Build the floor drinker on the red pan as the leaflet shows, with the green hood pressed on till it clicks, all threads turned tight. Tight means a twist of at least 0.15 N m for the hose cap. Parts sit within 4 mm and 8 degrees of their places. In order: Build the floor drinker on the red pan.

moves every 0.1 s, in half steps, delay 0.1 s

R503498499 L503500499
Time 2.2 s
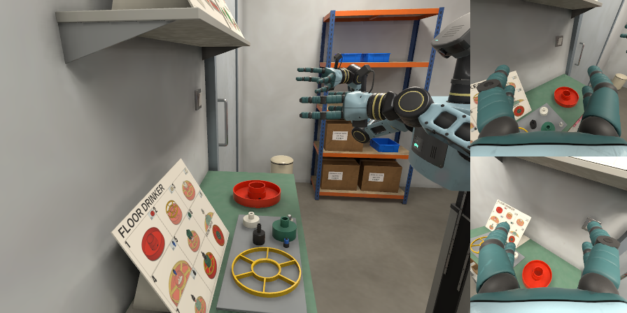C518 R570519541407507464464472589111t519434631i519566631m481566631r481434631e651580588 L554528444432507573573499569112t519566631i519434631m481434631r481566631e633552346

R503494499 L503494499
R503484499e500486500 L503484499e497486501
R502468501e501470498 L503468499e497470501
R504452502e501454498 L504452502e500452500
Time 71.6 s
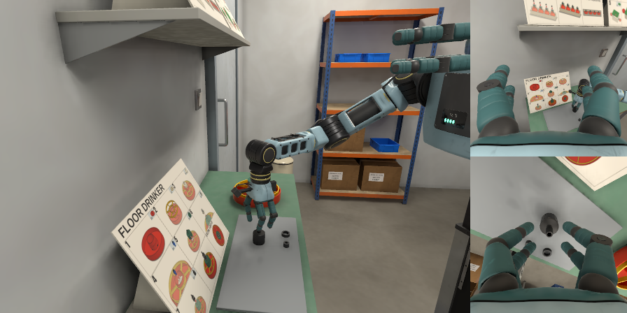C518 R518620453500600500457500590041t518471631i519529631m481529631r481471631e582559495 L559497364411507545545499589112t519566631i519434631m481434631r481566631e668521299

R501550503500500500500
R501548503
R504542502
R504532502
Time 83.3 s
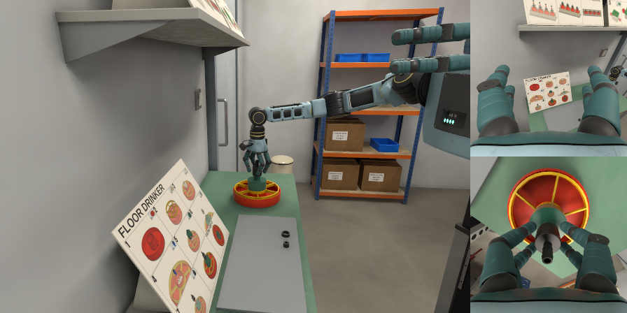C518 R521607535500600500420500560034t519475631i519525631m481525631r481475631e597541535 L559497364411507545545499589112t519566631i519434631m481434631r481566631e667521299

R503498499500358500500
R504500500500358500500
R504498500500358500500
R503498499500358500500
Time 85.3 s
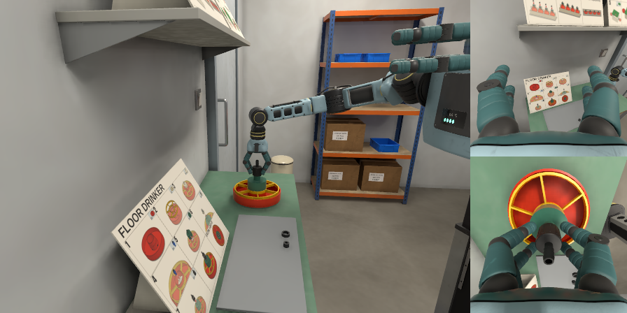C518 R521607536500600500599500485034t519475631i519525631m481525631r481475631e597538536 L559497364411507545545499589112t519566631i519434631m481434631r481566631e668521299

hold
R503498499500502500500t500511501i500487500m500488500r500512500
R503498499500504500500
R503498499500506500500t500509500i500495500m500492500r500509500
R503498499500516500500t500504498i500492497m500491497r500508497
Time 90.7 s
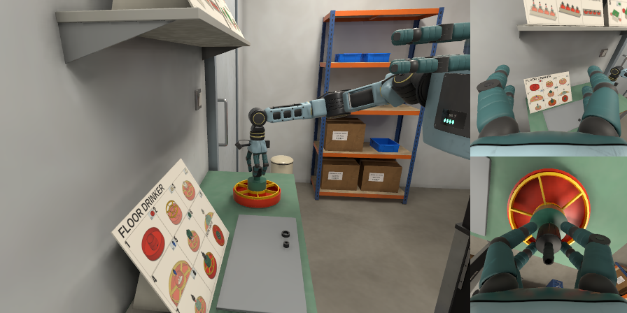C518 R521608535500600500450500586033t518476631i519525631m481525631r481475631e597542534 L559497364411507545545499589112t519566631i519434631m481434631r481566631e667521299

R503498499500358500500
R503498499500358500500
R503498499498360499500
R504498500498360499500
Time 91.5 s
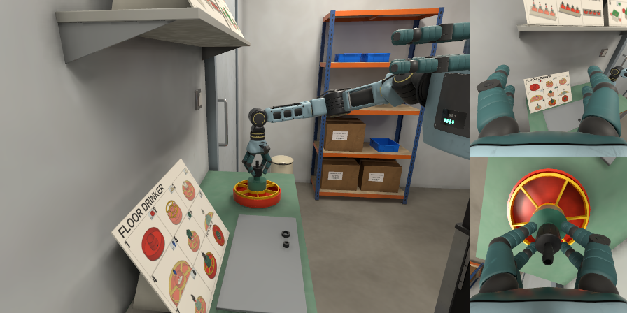C518 R521608535500600500418500443033t518476631i519525631m481525631r481475631e597540535 L559497364411507545545499589112t519566631i519434631m481434631r481566631e668521299

R504498500500358500500
R503498499500358500500
R502498501500360500500
R502498501500360500500
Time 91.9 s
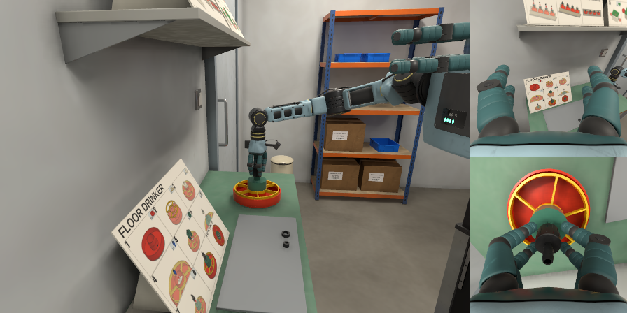C518 R522608535500600500487500401033t518476631i519525631m481525631r481475631e597539535 L559497364411507545545499589112t519566631i519434631m481434631r481566631e668521299

R502498501500358500500
R503498499500358500500
R503498499500358500500
R502498501499358502500
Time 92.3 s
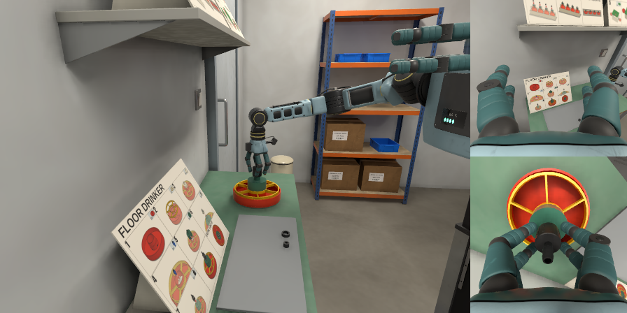C518 R522608535500600500564500423033t518476631i519525631m481525631r481475631e597539535 L559497364411507545545499589112t519566631i519434631m481434631r481566631e668521299

R502498501499366502500
R502498501500404500500
hold
R503498499502482501500
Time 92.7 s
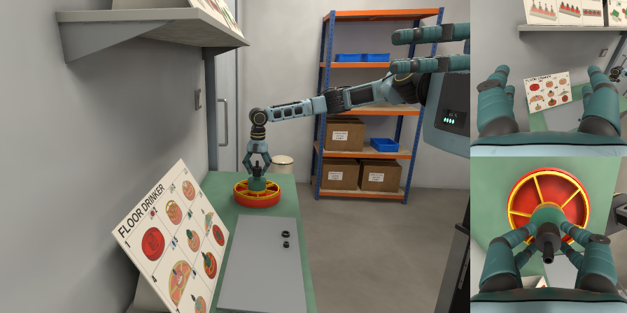C518 R522608535500600500598500481033t518476631i519525631m481525631r481475631e597538535 L559497364411507545545499589112t519566631i519434631m481434631r481566631e668521299

hold
hold
hold
R503498499500502500500t500511500i500489500m500488500r500511500
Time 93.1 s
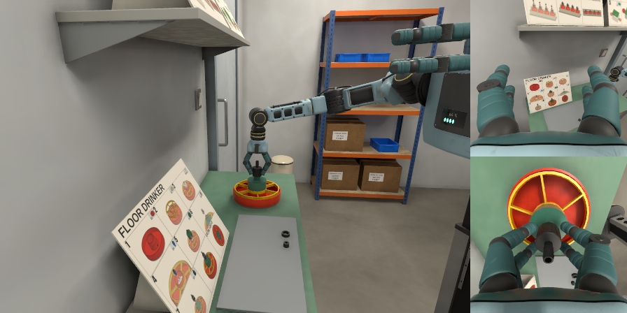C518 R522608535500600501599501485033t518476631i519525631m481525631r481475631e597538536 L559497364411507545545499589112t519566631i519434631m481434631r481566631e668521299

R503498499500504500500
R503498499500508500500t500510500i500489500m500489500r500511500
R503500499500516500500t500503499i500494498m500494498r500506498
R503500499500552500500t500508496i500487494m500486493r500513494e496496498
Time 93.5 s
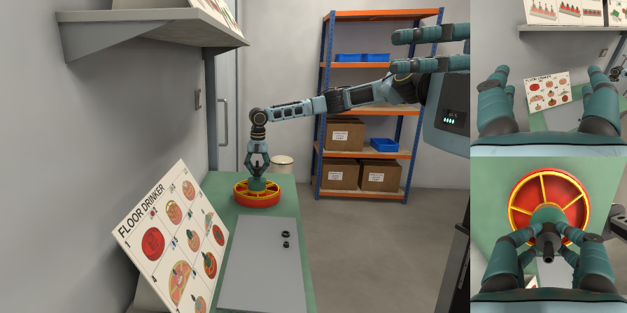C518 R521608535500600501598500483017t518484632i519517632m481517632r481484631e597538536 L559497364411507545545499589112t519566631i519434631m481434631r481566631e668521299

R503500499500594500500t500512493i500481490m500480489r500519490
R503498499500624500500t500512494m500482491r500518491
R503498499499636502500t500513494i500480490m500480490r500520490
R503496499499640502500t500514494i500478489m500478489r500523489
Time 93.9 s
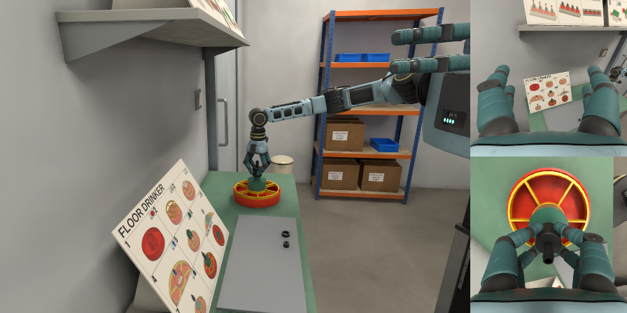C518 R521608535500600501576500436014t519485629i519515630m481514630r481485630e597538536 L559497364411507545545499589112t519566631i519434631m481434631r481566631e668521299

R503496499500642500500t500516492i500475486m500475486r500525486
R503496499500642500500
R503496499500642500500t499515493i500475487
R503496499500642500500
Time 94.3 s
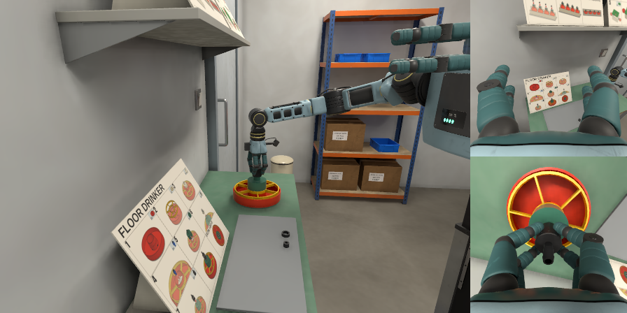C518 R521608535500600500505500400012t519486629i519515629m481514630r481486629e597539535 L559497364411507545545499589112t519566631i519434631m481434631r481566631e668521299

R503496497500642500500
R503496497500642500500e496500498
R503496497500642500500
R503496497500640500500
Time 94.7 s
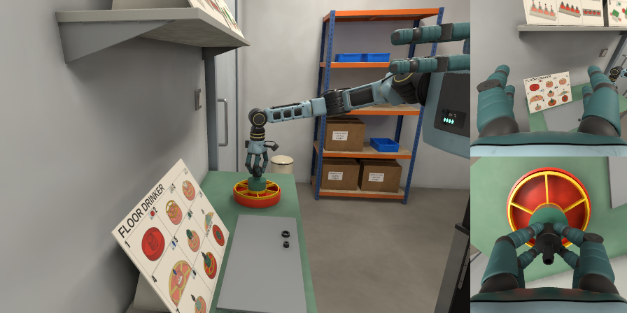C518 R521608535501600500437500422012t519486629i519515629m481514630r481485629e597540535 L559497364411507545545499589112t519566631i519434631m481434631r481566631e668521299

R503496497500640500500
R503496497500642500500
R503496497500642500500
R503496497500642500500
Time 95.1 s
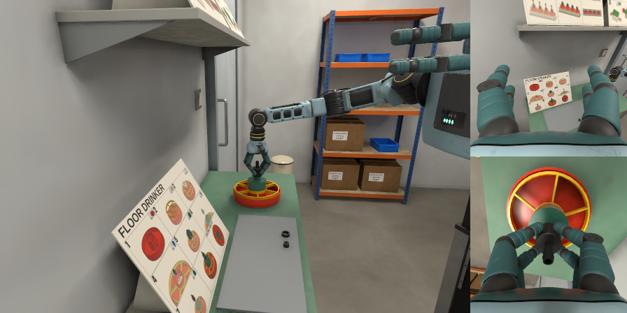C518 R521609535501600500400501503012t519486629i519515630m481514630r481486629e597541535 L559497364411507545545499589112t519566631i519434631m481434631r481566631e667521299

R503496497500642500500
R503496497500642500500
R503496497500642500500
R502496496500640500500e499500497
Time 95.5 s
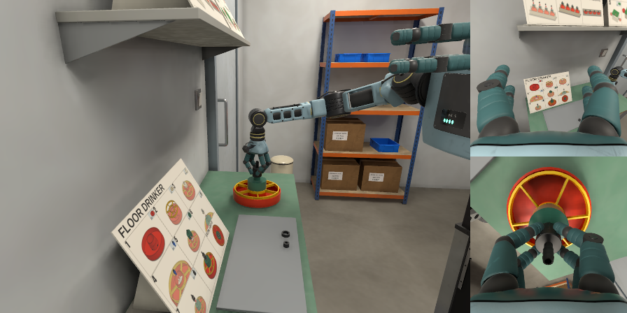C518 R521609535501600499435501576012t519486629i519515630m481514630r481486629e597542534 L559497364411507545545499589112t519566631i519434631m481434631r481566631e667521299

R502496496502640501500
R503496499502642501500
R503496499502642501500
R503496499500642500500
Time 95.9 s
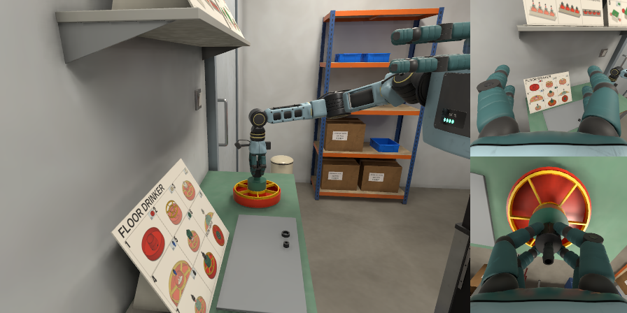C518 R522609535500600500511500599012t519486629i519515630m481514630r481486629e598542534 L559497364411507545545499589112t519566631i519434631m481434631r481566631e668521299

R501496498500642500500
R503496499500642500500
R503496499502634501500
R503496499502596501500
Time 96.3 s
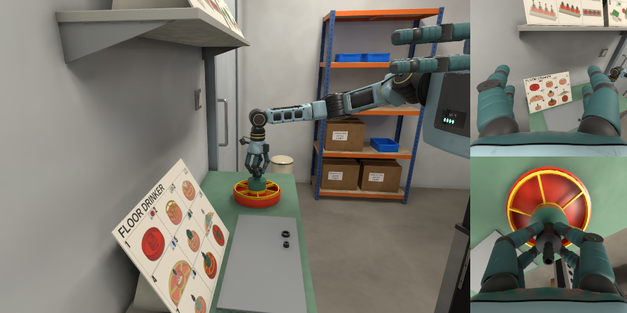C518 R522609535500600500580500559012t519486629i519515630m481514630r481486629e598544534 L559497364411507545545499589112t519566631i519434631m481434631r481566631e668521299

hold
hold
Rt499509497i501483492m501483492r501518492
Rt499508497i501484492m501484492r501517492
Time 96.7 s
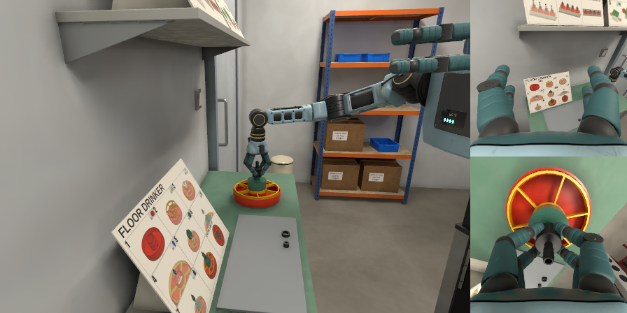C518 R521609535500600500595500531012t519486629i519515630m481514630r481486629e598545533 L559497364411507545545499589112t519566631i519434631m481434631r481566631e668521299

Ri501483492m501484492r501517492
Ri501483492m501483492r501517492
hold
R503494499
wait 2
R503494499499498502500t500505499i501491497m501491497r501509497
R503494499499496502500t500499500i500499500m500499500r500499500
R503494499500494500500t500498500i500502500m500502500r500498500
R503494499500486500500t500496500i500504500m500504500r500496500
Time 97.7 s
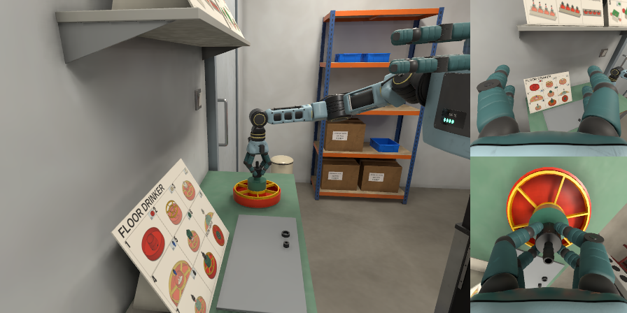C518 R522609535499600500595501532016t519484630i519516630m481516630r481483630e598544534 L559497364411507545545499589112t519566631i519434631m481434631r481566631e668521299

R503496499500450500500t500494500i500506500m500507500r500494500
R503498497500410500500t500492501i500507500m500508500r500493500e497490503
R503500497500380500500t500495501i500505501r500495501
R503498499500368500500m500503501
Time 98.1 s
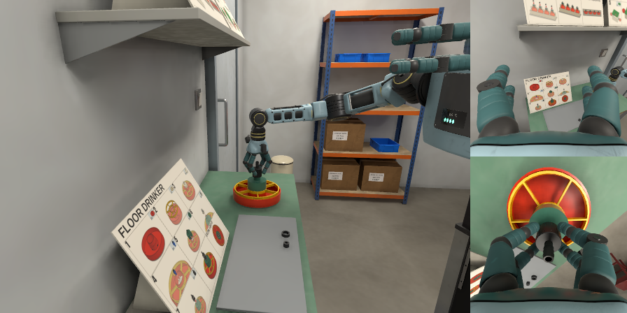C518 R522608535500600500579500561030t519477630i519523630m481523630r481477630e598543534 L559497364411507545545499589112t519566631i519434631m481434631r481566631e668521299

R503498499500364500500
R503498499500362500500
R503498499500362500500
R503498499500360500500
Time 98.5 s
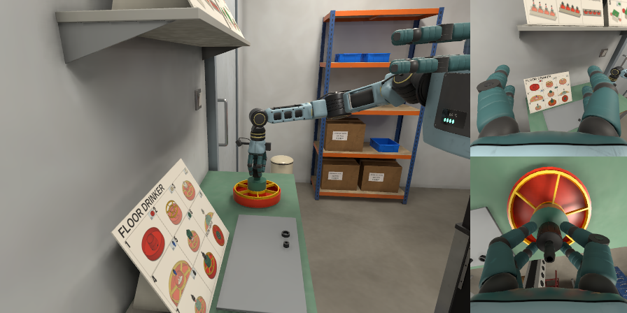C518 R522608535500600500512500599033t519475631i519525631m481525631r481475631e598542534 L559497364411507545545499589112t519566631i519434631m481434631r481566631e668521299

R503498499498362499500
R503498499498362499500
R503498499498362499500
R503498499500362500500
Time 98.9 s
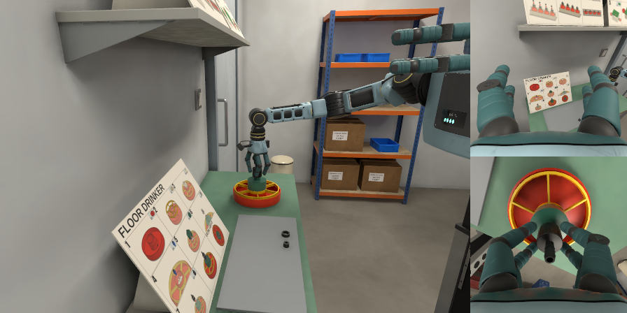C518 R522608535500600499437501577033t519475631i519525631m481525631r481475631e597542534 L559497364411507545545499589112t519566631i519434631m481434631r481566631e668521299

R502498501500362500500
R502498501500362500500e497490501
R504498500500362500500
R503498499500362500500
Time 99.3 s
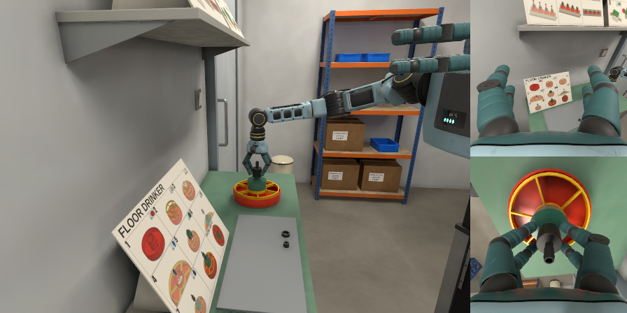C518 R522608535501600500400501508033t519475631i519525631m481525631r481475631e597540535 L559497364411507545545499589112t519566631i519434631m481434631r481566631e668521299

R503498499500362500500
R503498499500362500500
R503498499500362500500
R503498499500362500500
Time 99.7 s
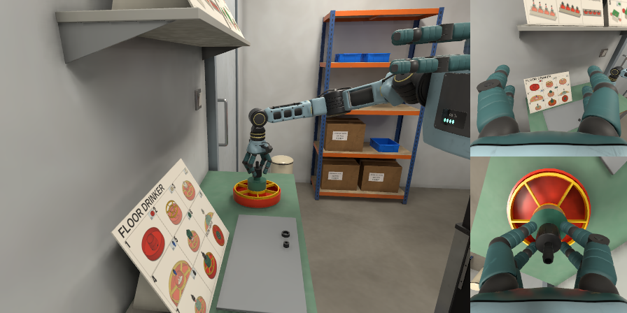C518 R522608535500600500425501433033t519475631i519525631m481525631r481475631e597540535 L559497364411507545545499589112t519566631i519434631m481434631r481566631e668521299

R503498499500360500500
R503498499500360500500
R503498499500362500500
R502498501500362500500
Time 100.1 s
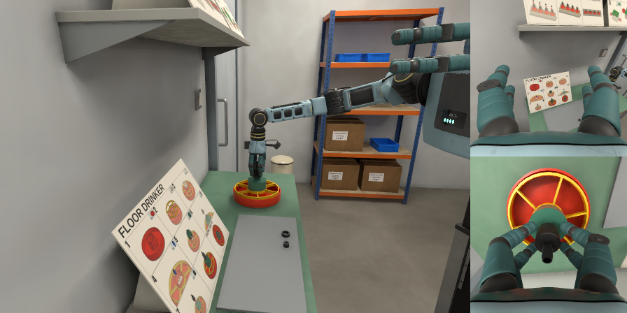C518 R522608535500600501497501400033t519475631i519525631m481525631r481475631e597539535 L559497364411507545545499589112t519566631i519434631m481434631r481566631e668521299

R502498501500362500500
R502498501500368500500
R503498499500406500500
hold
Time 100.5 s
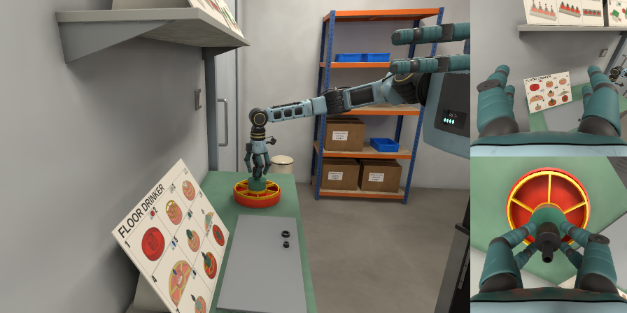C518 R522608535500600500568500427033t519475631i519525631m481525631r481475631e597539535 L559497364411507545545499589112t519566631i519434631m481434631r481566631e668521299

hold
hold
hold
hold
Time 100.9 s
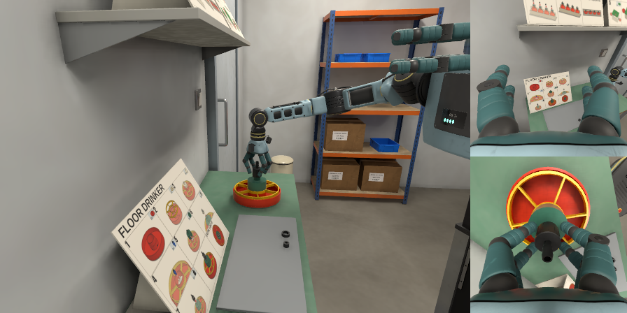C518 R522608535500600500577500437033t519475631i519525631m481525631r481475631e597539536 L559497364411507545545499589112t519566631i519434631m481434631r481566631e668521299

hold
hold
R503502499
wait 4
Rt500511500i500488500m500488500r500512500
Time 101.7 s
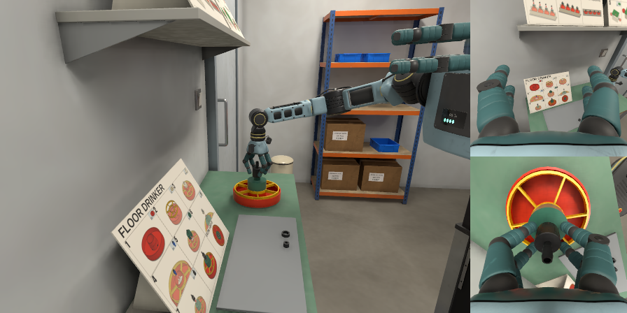C518 R522609535500600500577500437033t519475631i519525631m481525631r481475631e597539535 L559497364411507545545499589112t519566631i519434631m481434631r481566631e668521299

hold
Rt500506501i500494500m500494500r500506500
R503498499t499504498i500492497m500492497r500508497
Rt499511494i500482491m500482491r500519491
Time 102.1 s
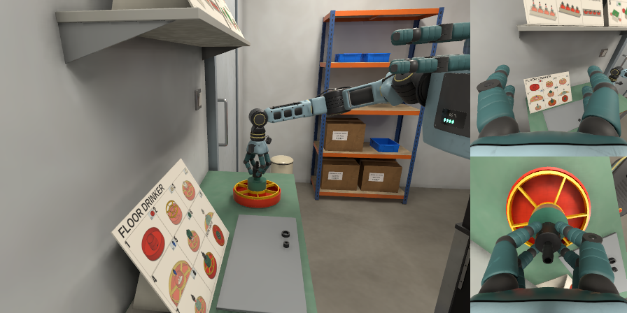C518 R522609535500600500577500436017t519483631i519517631m481516631r481483632e597539535 L559497364411507545545499589112t519566631i519434631m481434631r481566631e668521299

Rt500513493i500478489m500479489r500522489
R503496499500522500500t500511495i500482491m500483491r500519490
R503496499500566500500m500484492r500519491e496496498
R503496499502606501500
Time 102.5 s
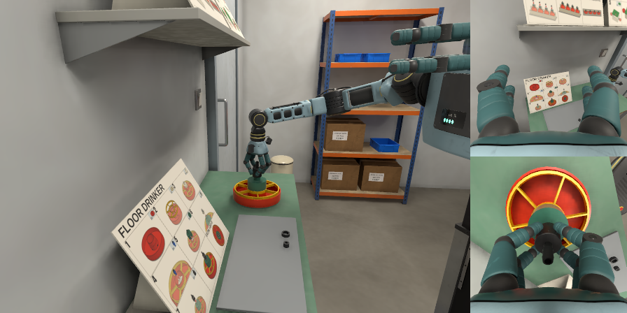C518 R522609535500600500569500427014t519485629i519515630m481514630r481485630e597539535 L559497364411507545545499589112t519566631i519434631m481434631r481566631e668521299

R501496498502628501500t499511496i500481491m500482492r500520491
R501496498500636500500t499513495i500478489m500479490r500523489
R501496498500638500500t500515493i500475486m500477487r500526486
R501496498500638500500t500516493i500474486m500475487r500527486
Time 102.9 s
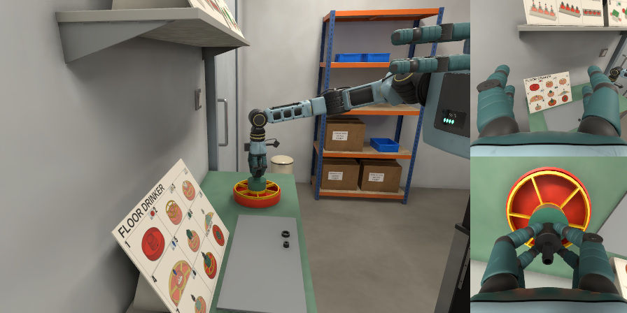C518 R521609535500600500499500400013t519485629i519514630m481513630r481485630e597540535 L559497364411507545545499589112t519566631i519434631m481434631r481566631e668521299

R501496498500638500500
R503496499500638500500m500476487r500527485
R502496501500638500500
R502496501500638500500e494498498
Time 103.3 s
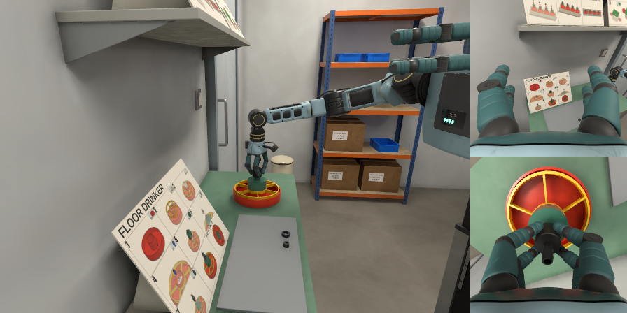C518 R521609535501600500427501431013t520485629i519514630m481513629r481485630e597541534 L559497364411507545545499589112t519566631i519434631m481434631r481566631e668521299

R502496501500638500500
R502496501502638501500
R502494501502638501500
R503494499500638500500
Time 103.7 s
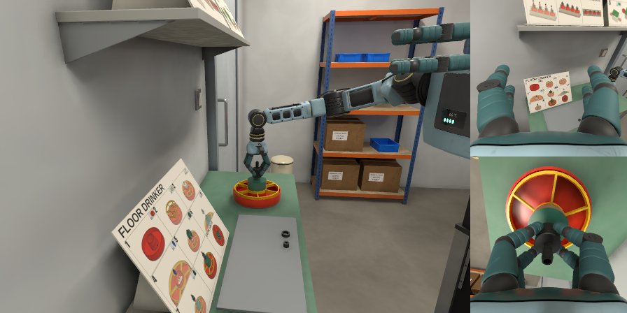C518 R521609535501600500400501494013t520485629i519514630m481513629r481485630e596541534 L559497364411507545545499589112t519566631i519434631m481434631r481566631e668521299

R503496499499638502500
R503496499499638502500
R503496499502638501500
R503498499500638500500
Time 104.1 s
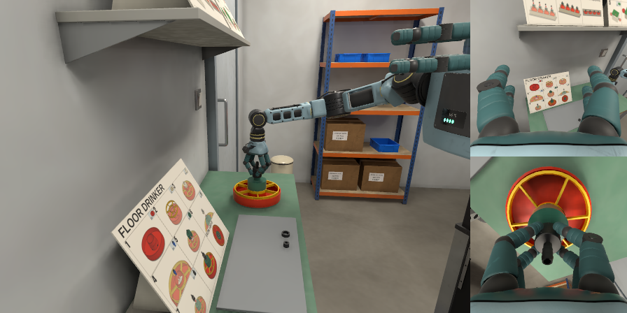C518 R521609536500600499434501575013t520485629i519514630m481513629r481485630e597542534 L559497364411507545545499589112t519566631i519434631m481434631r481566631e668521299

R503500499500638500500
R503500499500638500500
R503500499500638500500
R503500499502626501500e502502501
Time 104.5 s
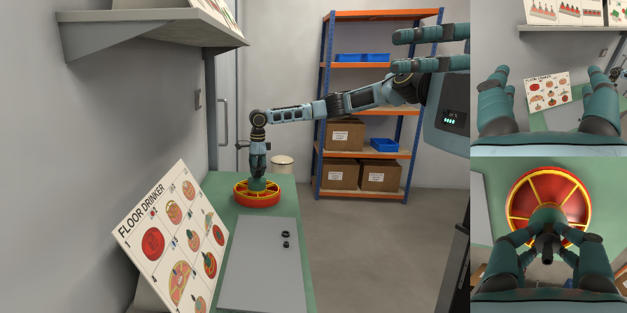C518 R522609536500600499508501600013t520485629i519514630m481513629r481485630e597543534 L560497364411507545545499589112t519566631i519434631m481434631r481566631e667521299

R503500499502606501500
R503500499500574500500
R503500499500542500500
hold
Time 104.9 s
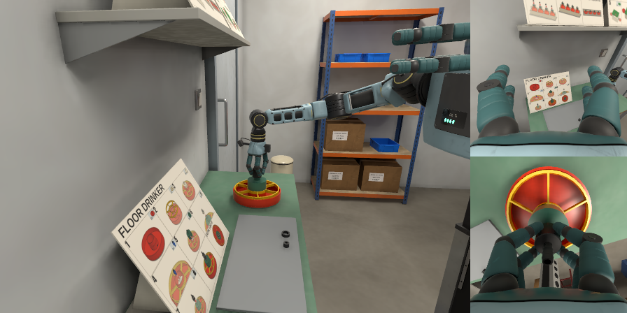C518 R522610535500600500554501584012t520485629i519514630m481513629r481486630e598543534 L559497364411507545545499589112t519566631i519434631m481434631r481566631e667521299

hold
hold
hold
R502498501t499508497i500487494m500487495r500514494
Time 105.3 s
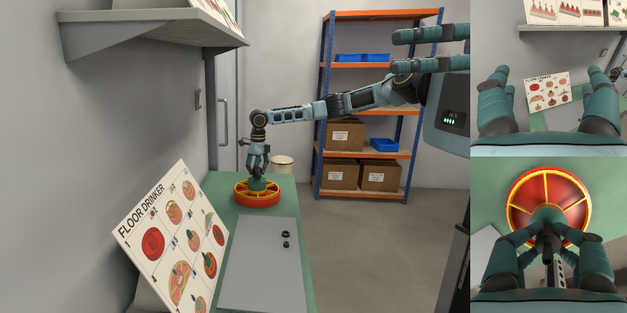C518 R522610535500600500556500583012t520485629i519514630m481513629r481486630e598543534 L559497364411507545545499589112t519566631i519434631m481434631r481566631e667521299

R502496501t500499500i500499500m500501500r500501500
R502494501t500498500i500502500m500502500r500498500
R502488501t500496500i500504500m500504500r500496500
R502464501t500490500i500512500m500511500r500489500
R503436499t499478501i500524500m500524500r500477500
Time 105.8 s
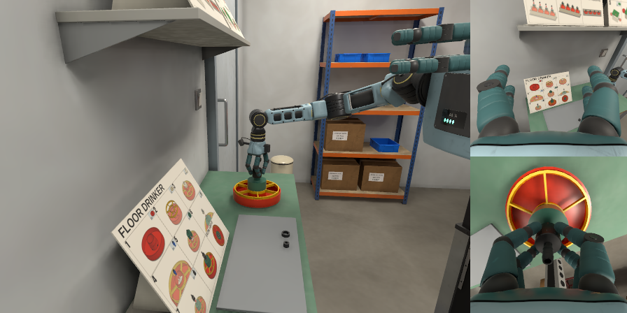C518 R522609536500600500556500583020t519481630i519518630m481518630r481481630e598543534 L559497364411507545545499589112t519566631i519434631m481434631r481566631e667521299

R505414498504500506500t499483501i500520500m500520500
R507408499507500514500i500512501m500512501r500488501
R509418499511500524500r500496500
R514436497515500532500
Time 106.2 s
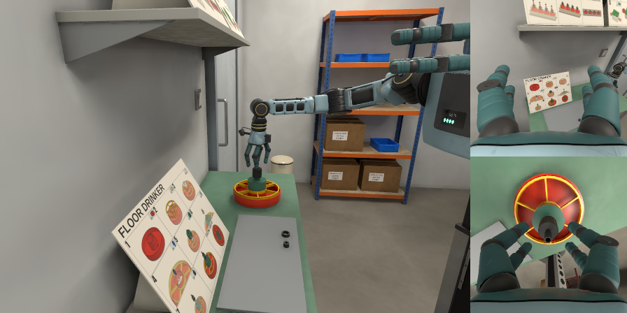C518 R522595536495600503557501582059t519463631i519538631m481538631r481462631e603536540 L559497364411507545545499589112t519566631i519434631m481434631r481566631e668521299

R518450493518500538500
R523458488518500540500
R526468485516498535500
R527478483509498525500
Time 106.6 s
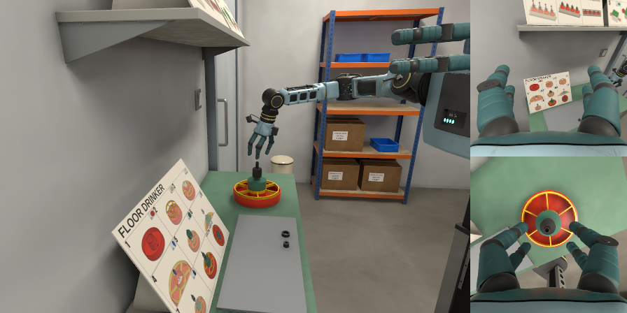C518 R524587535473595514556504582060t518462631i519538631m481538631r481462631e613519547 L559497364411507545545499589112t519566631i519434631m481434631r481566631e667521299

R521490487504498515500
R512496492
hold
hold
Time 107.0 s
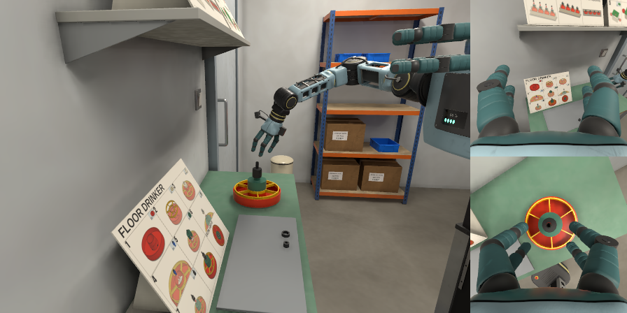C518 R526585533464592517555506583060t518462631i519538631m481538631r481462631e615510547 L559497364411507545545499589112t519566631i519434631m481434631r481566631e667521299

hold
hold
hold
hold
